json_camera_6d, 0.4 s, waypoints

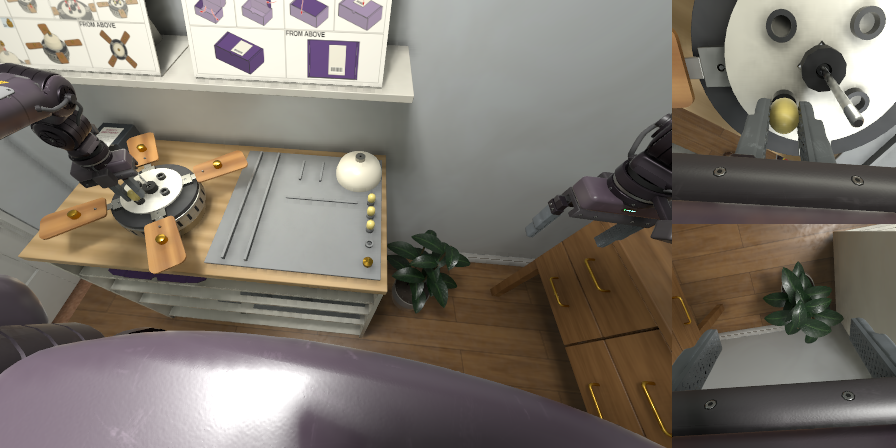R 420 19 469, 0 54 84, -98 -15 10, 110. L -532 -78 680, 0 53 85, 93 -31 20, 22. Base. Head 10 57. Camera 1497, 0 -54 -84
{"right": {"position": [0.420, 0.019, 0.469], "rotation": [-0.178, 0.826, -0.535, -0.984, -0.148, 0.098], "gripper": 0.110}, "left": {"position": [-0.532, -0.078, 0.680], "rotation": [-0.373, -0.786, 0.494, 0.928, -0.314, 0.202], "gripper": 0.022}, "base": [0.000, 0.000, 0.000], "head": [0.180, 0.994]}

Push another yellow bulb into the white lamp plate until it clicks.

{"right": {"position": [0.420, 0.018, 0.470], "rotation": [-0.178, 0.827, -0.534, -0.984, -0.149, 0.098], "gripper": 0.110}, "left": {"position": [-0.532, -0.079, 0.679], "rotation": [-0.373, -0.785, 0.494, 0.928, -0.313, 0.203], "gripper": 0.042}, "base": [0.000, 0.000, -0.001], "head": [0.180, 0.994]}
